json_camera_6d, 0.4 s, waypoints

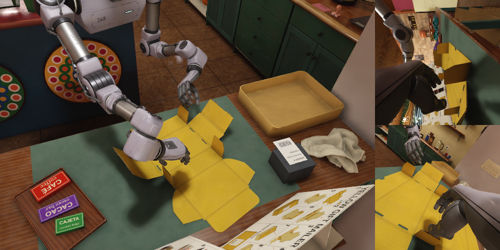R -56 116 975, 0 60 80, 80 -48 36, 36, tips 15 21 124, 23 72 125, 5 72 125, -13 73 122, -34 73 109. L 20 -90 1192, 35 93 -14, 81 -22 55, 36, tips 15 -21 124, 23 -72 125, 5 -72 125, -13 -73 122, -34 -73 109. Base. Camera 888, 5 -69 -72
{"right": {"position": [-0.056, 0.116, 0.975], "rotation": [-0.599, -0.640, 0.481, 0.801, -0.478, 0.362], "gripper": 0.036, "thumb": [0.015, 0.021, 0.124], "index": [0.023, 0.072, 0.125], "middle": [0.005, 0.072, 0.125], "ring": [-0.013, 0.073, 0.122], "little": [-0.034, 0.073, 0.109]}, "left": {"position": [0.020, -0.090, 1.192], "rotation": [-0.474, 0.308, 0.825, 0.807, -0.222, 0.546], "gripper": 0.036, "thumb": [0.015, -0.021, 0.124], "index": [0.023, -0.072, 0.125], "middle": [0.005, -0.072, 0.125], "ring": [-0.013, -0.073, 0.122], "little": [-0.034, -0.073, 0.109]}, "base": [0.000, 0.000, 0.000]}

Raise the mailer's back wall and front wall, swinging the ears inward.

{"right": {"position": [-0.070, 0.133, 0.970], "rotation": [-0.616, -0.631, 0.472, 0.788, -0.483, 0.383], "gripper": 0.027, "thumb": [0.015, 0.025, 0.124], "index": [0.023, 0.068, 0.125], "middle": [0.005, 0.066, 0.125], "ring": [-0.013, 0.067, 0.122], "little": [-0.032, 0.067, 0.109]}, "left": {"position": [-0.003, -0.076, 1.185], "rotation": [-0.501, 0.323, 0.803, 0.791, -0.206, 0.576], "gripper": 0.025, "thumb": [0.015, -0.026, 0.124], "index": [0.023, -0.066, 0.125], "middle": [0.005, -0.066, 0.125], "ring": [-0.013, -0.066, 0.122], "little": [-0.032, -0.067, 0.109]}, "base": [0.000, 0.000, 0.000]}
